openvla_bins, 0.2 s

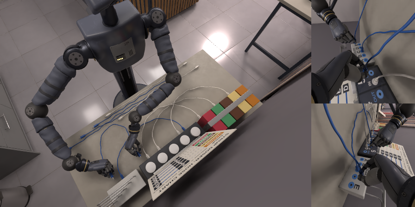R -253 397 910, 50 81 30, 80 -56 21, 3, tips 16 35 124, 16 61 125, 7 45 63, -10 43 56, -22 41 51. L -104 291 951, 50 81 31, 79 -57 22, 3, tips 16 -34 124, 16 -59 126, 7 -45 62, -10 -43 56, -22 -42 51. Base. Camera 1937, -2 -38 -92

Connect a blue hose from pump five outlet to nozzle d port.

131 133 133 128 128 128 0 128 127 128 128 129 128 128 128 128 128 128 128 128 128 128 130 135 133 128 129 128 0 127 130 129 128 125 129 128 128 128 128 128 128 128 128 128 128 128 128
